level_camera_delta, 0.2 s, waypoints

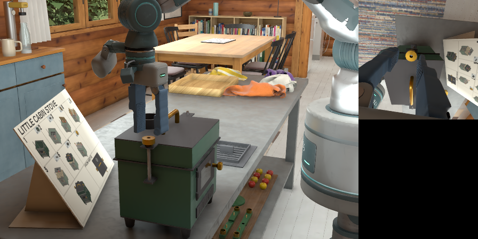R -86 308 967, -1 100 0, -82 -1 57, 45. Base. Camera 590, 0 29 96, 100 0 0

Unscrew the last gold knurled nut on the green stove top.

R500515500 B500500500
